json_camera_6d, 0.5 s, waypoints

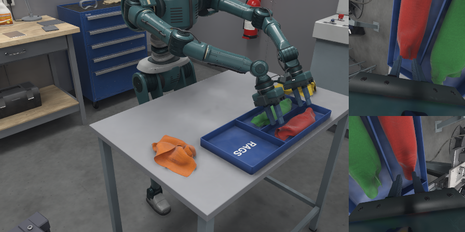R 382 19 1188, 36 93 12, 57 -11 -82, 27. L 533 -54 1306, 35 93 10, -57 13 81, 27. Base. Camera 665, -2 -87 -49
{"right": {"position": [0.382, 0.019, 1.188], "rotation": [0.743, -0.359, 0.565, 0.566, -0.114, -0.817], "gripper": 0.027}, "left": {"position": [0.533, -0.054, 1.306], "rotation": [-0.740, 0.340, -0.581, -0.574, 0.133, 0.808], "gripper": 0.027}, "base": [0.000, 0.000, 0.000]}

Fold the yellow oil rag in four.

{"right": {"position": [0.331, -0.049, 1.183], "rotation": [0.740, -0.359, 0.569, 0.607, -0.007, -0.795], "gripper": 0.027}, "left": {"position": [0.512, -0.141, 1.327], "rotation": [-0.686, 0.343, -0.642, -0.679, 0.018, 0.734], "gripper": 0.027}, "base": [0.000, 0.000, 0.000]}
